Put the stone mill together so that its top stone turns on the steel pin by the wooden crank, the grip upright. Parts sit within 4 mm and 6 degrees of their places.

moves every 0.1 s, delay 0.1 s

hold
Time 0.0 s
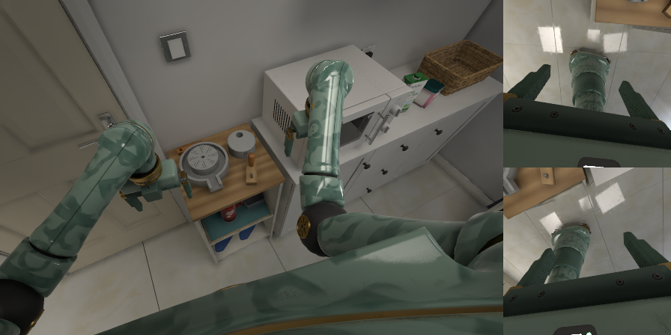C556 R536633353500600500596500529110e529602286 L445637317500600500596500528110e410599255 E483556

Re506502500
R500499500e515505501
Re520506501
hold
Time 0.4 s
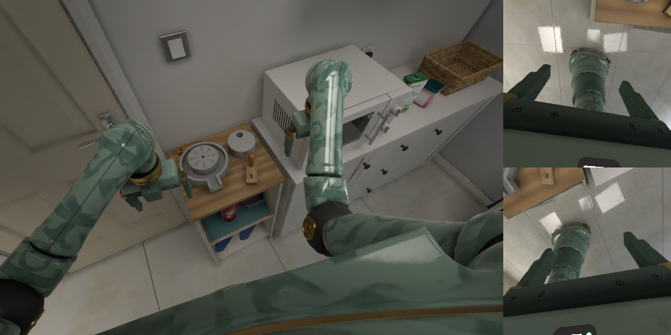C556 R536633353500600500596500529110e532603286 L445637317500600500596500528110e411599255 E483556

hold
R500500499
hold
L500499499
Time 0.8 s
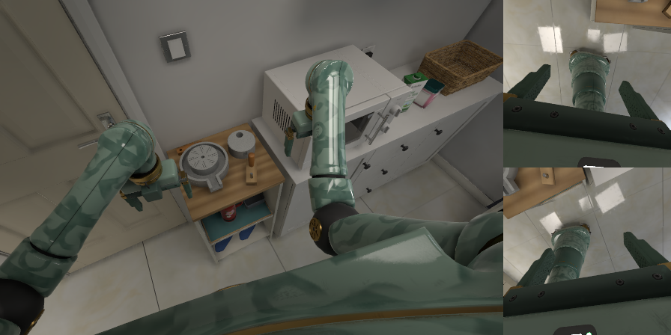C556 R536633353500600500596500529110e535604286 L445637317500600500596500528110e411599255 E483556

hold
B501496496
B505485485
B510471471
B513458458
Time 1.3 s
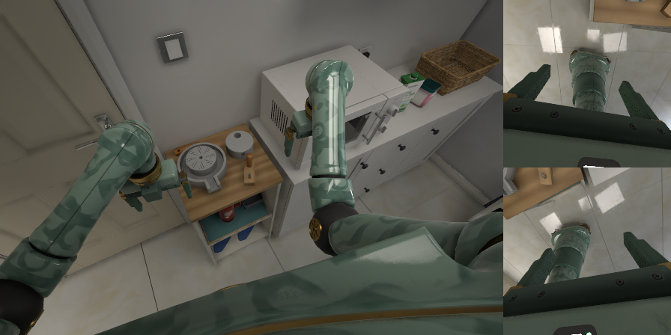C556 R536632353500600500596500529110e537604287 L445637317500600501596499528110e412599256 E483556

B516449448
B517444443
B517444443
B516448447
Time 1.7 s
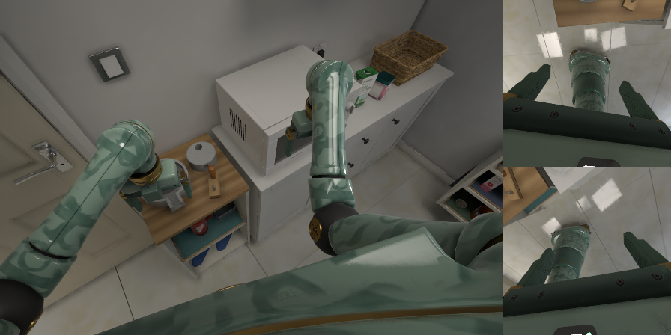C556 R536633353500600499596501529110e535604285 L445637316500600500596500528110e410599254 E483556

B513456455
B510468467
B506482481
hold
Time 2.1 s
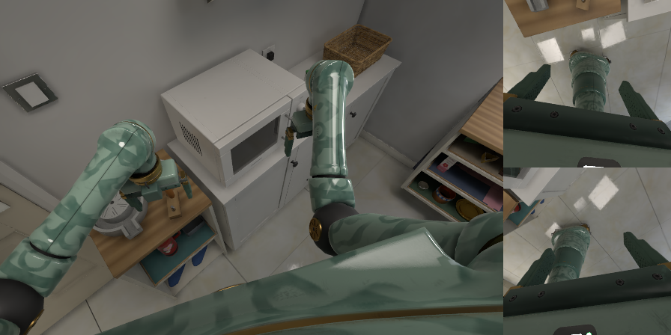C556 R535633353499600499596501529110e534604285 L444637316500600500596500528110e409599254 E483556

hold
hold
hold
hold
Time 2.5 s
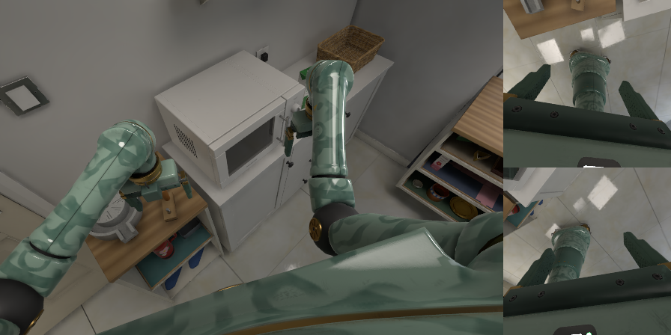C556 R536633353500600500596500529110e536604287 L445637317500600500596500528110e411599255 E483556

hold
hold
hold
hold
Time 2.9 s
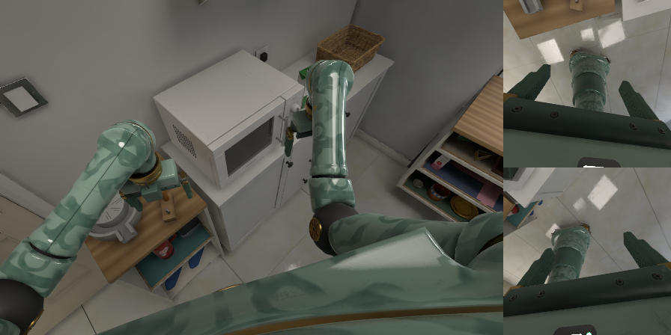C556 R536633353499600499596501529110e535604286 L445637317500600500596500528110e410599254 E483556

hold
hold
R500503500e492501499 L500503500e494499502
R499508499e486505499 L500508499e487499505
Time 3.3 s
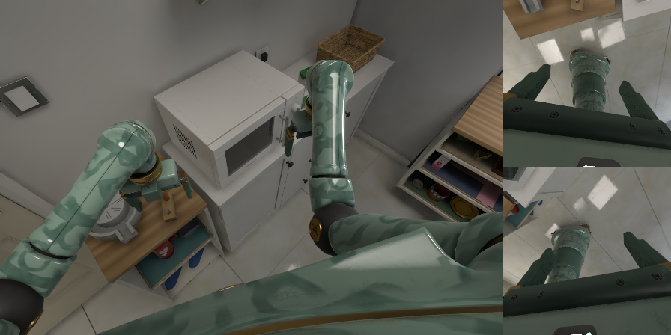C556 R536633353500600500596501529110e535604286 L445637317500600500596500528110e410599254 E483556

R499515499e490513499 L499515499e484503507
R500520500e497519500 L499520500e485508507
R501525500e501523499 L500525500e487511506
R500526500e502524499 L501526500e490513505
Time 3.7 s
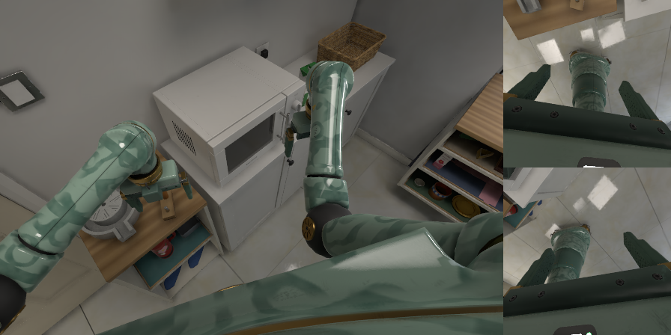C556 R536633353500600500596500529110e532603286 L445637317500600500596500528110e405595257 E483556

R500525500e502523500 L500524499e492514504
R500523499e501522500 L500522499e493514504
R500520499e500521500 L500519500e494514504
R500520500e500521501 L500520500e494515504
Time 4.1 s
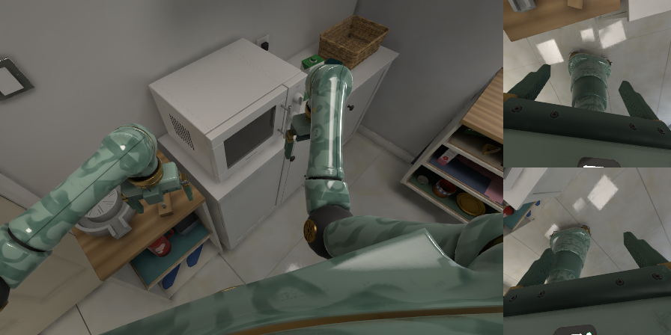C556 R536635352500600500596500529110e533604285 L445639316500600500596500528110e401591258 E483556

R500520500e500521501 L500520500e494515504
R500521500e500522501 L500521499e494515504
R500521499e499522501 L500520500e494515504
R500520499e499522501 L500520500e495515505
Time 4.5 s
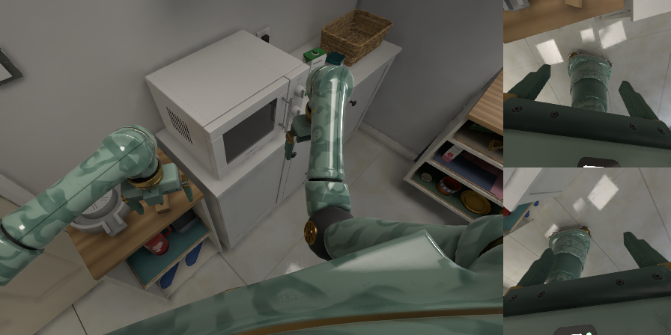C556 R536635352500600500596501529110e533605284 L445639315500600500596500528110e399590259 E483556

R500521500e499522501 L500521500e495515505
R500521500e499522501 L501521499e494515505
R500521500e499522501 L500521499e494515505
R500520499e498522501 L500520500e494513506
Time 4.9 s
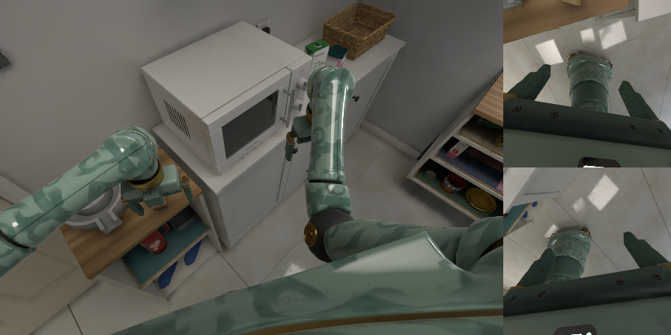C556 R537635351500600500596500529110e533604283 L446639314500600500596500528110e397586260 E483556

R500517499e496520502 L500517500e493511507
R500512500e492517503 L500512500e492508508
R500506500e494510502 Le493501506
hold
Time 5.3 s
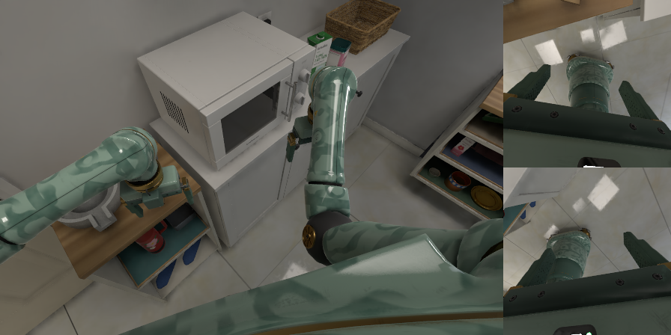C556 R537633349500600500596501529110e531604283 L446637313500600501596500528110e394582261 E483556

hold
hold
hold
L500501500
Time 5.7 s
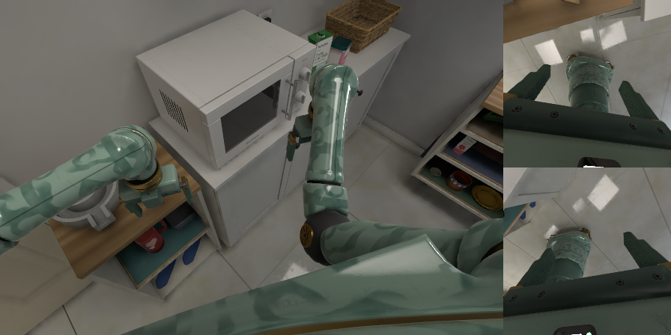C556 R537633349500600500596500529110e531604283 L446636313500600500596500528110e394580262 E483556

hold
R500501500
R500503500e500503500 L500499499e498500502
R500505499e499506500 Le497501503
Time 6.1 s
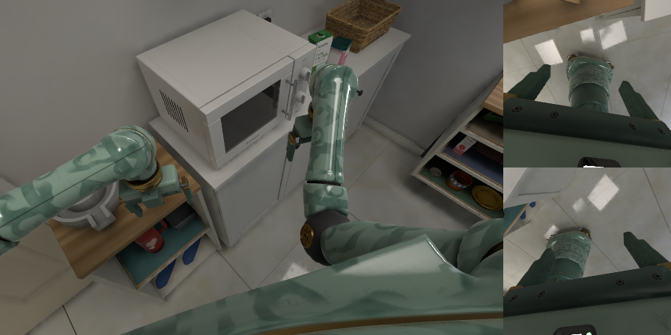C556 R537633349500600500596500529110e531604283 L446637313500600500596500528110e394580262 E483556

R500507499e498508500 Le497503503
R500508500e499508501 Le498504503
R501509500e500510501 Le498505503
R500510500e501512501 Le497505504
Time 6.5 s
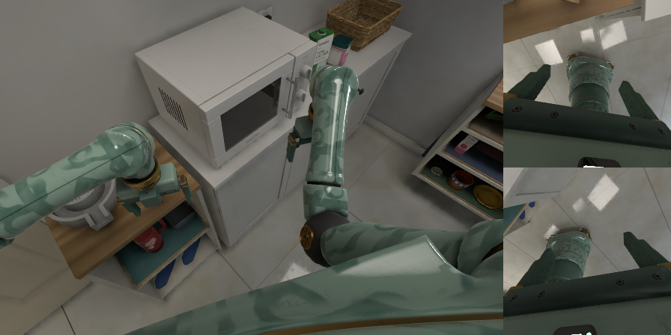C556 R537633348500600500596500529110e531604282 L446634312500600500596500528110e393579262 E483556

R500512500e502514501 Le496506505
R500514500e502516501 L500499500e496506506
R501515499e501517501 Le496507506
R500516499e498517501 Le496507506
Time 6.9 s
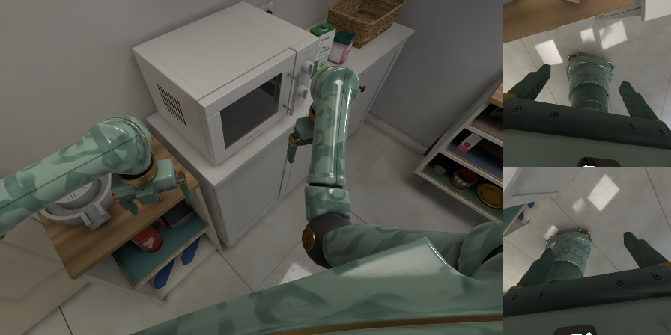C556 R537633348500600500596500529110e532605281 L446628311500600501596500528110e391576263 E483556

R500517500e497518501 Le495507507
R500518500e496519501 Le495507508
R500521500499500500500e497521501 Le495507509
R500524499e498522501 Le495507509
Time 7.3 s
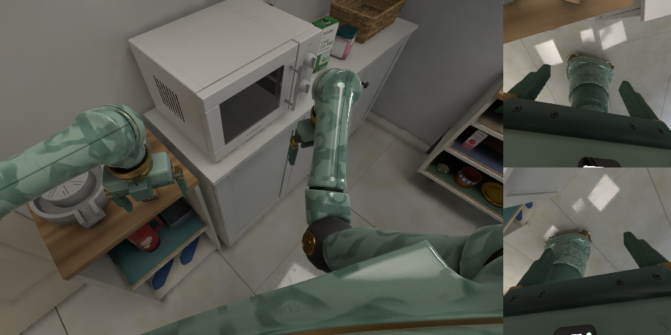C556 R538633346500600500596500529110e531605280 L447621309500600501596500528110e390572264 E483556

R500526499498500499500e500523501 L501499500e495507509
R500528499e502524501 Le495507510
R500528500498500500500e502525501 Le495506510
R501529499498500500500e502525501 Le494506510
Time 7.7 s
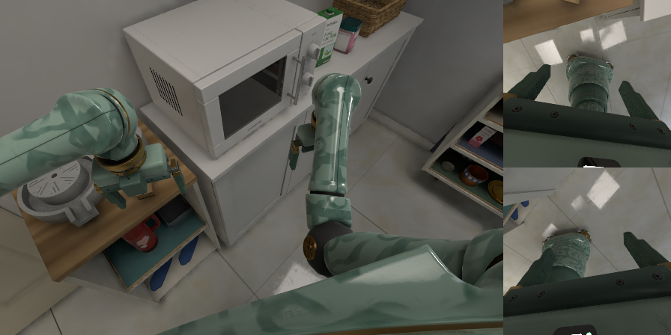C556 R539635343501600497596500529110e532606278 L448612307500600501596500528110e388566266 E483556

R501529499e503525500 Le495505509
R500531499498500499500e506525500 Le495505509
R500531499498500499500e508525501 Le495505509
R500529499498500499500e503524501 Le496505509
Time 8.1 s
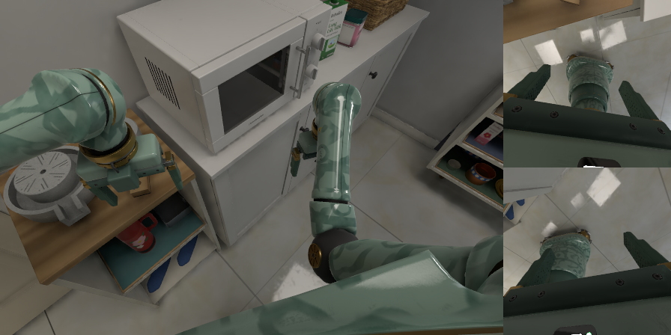C556 R540639340501600494596500529110e535607275 L449603304500600501596500528110e387559267 E483556

R501528498498500500500e501524501 Le496504509
R500527498498500500500e500524501 Le496504509
R501528498498500499500e500524501 Le496504509
R501528499498500499500e500524501 Le496504509
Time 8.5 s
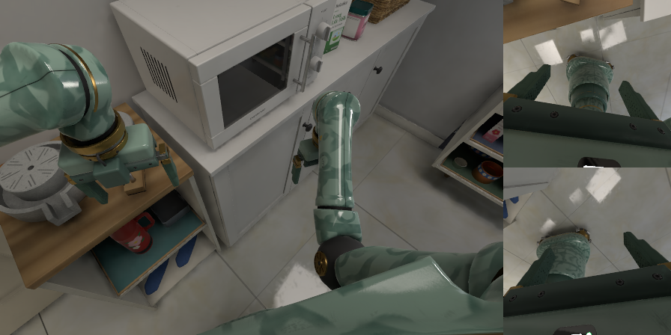C556 R541642336502600491596501529110e537608272 L450594301500600501596500528110e386552268 E483556

R500528499498500500500e499524502 Le497504509
R500528498498500500500e499524502 Le497504509
R500529498498500499500e500524501 Le497503509
R501529498497500499500e500523501 Le497503508
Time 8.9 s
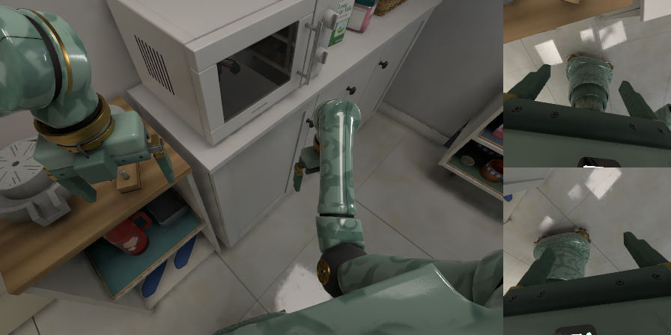C556 R542645332503599489596501529110e537611270 L451586297500600501596500528110e386545268 E483556

R501528498e500523502 L500500500e497503508
R501527498498500499500e497523501 Le497504508
R501525498498500499500e495522502 Le498503508
R500523497498500499500e492521502 Le498503508
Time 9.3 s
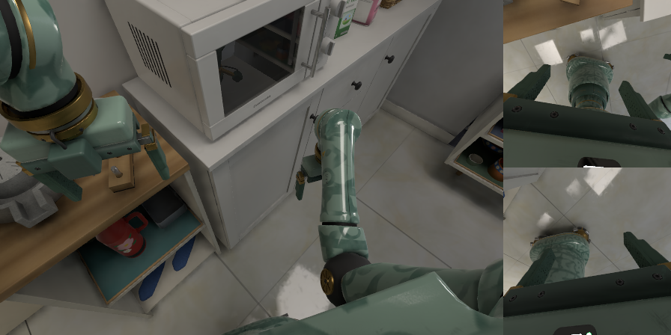C556 R544648327504599485596500529110e538610266 L452575293500600500596500528110e386536267 E483556

R500522497498500500500e490521502 Le498504507
R500520498498500500500e493518502 Le498503506
R501518499498500499500e497516502 Le499503505
R501516498498500499500e500514501 Le499502504
